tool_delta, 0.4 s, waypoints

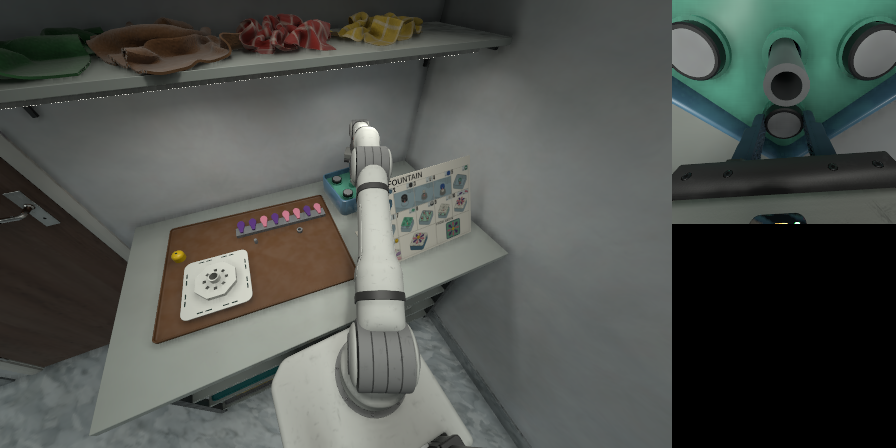R 97 623 889, 4 98 18, -97 0 23, 41. Base. Camera 706, 0 74 67, 100 0 0

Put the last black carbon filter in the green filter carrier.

R500500499500501500516 B500500500
